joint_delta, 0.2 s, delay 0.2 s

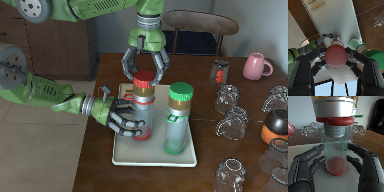R joints -64 2 30 19 65 89 12, 471 47 62, 95 -25 -18, -25 -97 0, 54, tips 18 -36 147, 18 34 146, -18 34 145, -18 -36 147. L joints -21 -11 67 56 59 -147 -130, 474 48 216, -1 1 -100, 87 -50 -1, 44, tips 20 30 146, 18 -30 146, -18 -29 146, -18 30 146. Torso joints 783. Base. Camera 375 -696 656, 11 82 -56, 99 -10 4

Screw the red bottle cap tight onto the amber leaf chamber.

R500492506504499493500486t500523494i499467488m499469492r500534488 L501496510491498506531485t499479493i500533488m500530489r500468488
